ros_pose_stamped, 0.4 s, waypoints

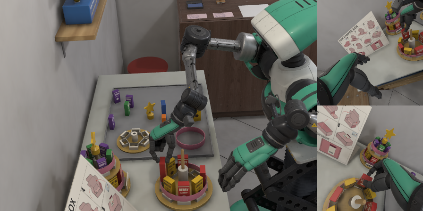R 533 133 138, 3 21 -98, 98 -18 -1, 5, tips 20 33 125, 19 62 125, 7 44 74, -10 40 66, -21 39 59. L 352 382 260, 0 0 -100, -100 0 0, 96, tips 15 12 123, 21 -106 124, 4 -106 125, -13 -107 122, -28 -104 102. Base. Camera 632 1090 1009, -8 -82 -57, -99 14 -6
right_pose: {position: {x: 0.5334, y: 0.1328, z: 0.1380}, orientation: {x: -0.765, y: -0.635, z: -0.079, w: 0.069}}
right_gripper: {position: 0.0048}
right_thumb: {thumb_x: 0.0201, thumb_y: 0.0332, thumb_z: 0.1253}
right_index: {index_x: 0.0188, index_y: 0.0623, index_z: 0.1250}
right_middle: {middle_x: 0.0066, middle_y: 0.0438, middle_z: 0.0737}
right_ring: {ring_x: -0.0098, ring_y: 0.0402, ring_z: 0.0657}
right_little: {little_x: -0.0211, little_y: 0.0387, little_z: 0.0592}
left_pose: {position: {x: 0.3518, y: 0.3819, z: 0.2601}, orientation: {x: 0.707, y: -0.707, z: -0.003, w: 0.000}}
left_gripper: {position: 0.0960}
left_thumb: {thumb_x: 0.0151, thumb_y: 0.0120, thumb_z: 0.1231}
left_index: {index_x: 0.0211, index_y: -0.1057, index_z: 0.1242}
left_middle: {middle_x: 0.0040, middle_y: -0.1062, middle_z: 0.1253}
left_ring: {ring_x: -0.0125, ring_y: -0.1069, ring_z: 0.1215}
left_little: {little_x: -0.0281, little_y: -0.1044, little_z: 0.1022}
base: {forward: 0.0000, left: 0.0000, turn_left: 0.000}

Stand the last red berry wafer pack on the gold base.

right_pose: {position: {x: 0.5328, y: 0.1326, z: 0.1314}, orientation: {x: -0.765, y: -0.636, z: -0.080, w: 0.069}}
right_gripper: {position: 0.0000}
right_thumb: {thumb_x: 0.0205, thumb_y: 0.0382, thumb_z: 0.1241}
right_index: {index_x: 0.0189, index_y: 0.0572, index_z: 0.1236}
right_little: {little_x: -0.0208, little_y: 0.0386, little_z: 0.0592}
left_pose: {position: {x: 0.3513, y: 0.3821, z: 0.2601}, orientation: {x: 0.707, y: -0.707, z: -0.003, w: 0.000}}
base: {forward: 0.0001, left: 0.0001, turn_left: 0.000}
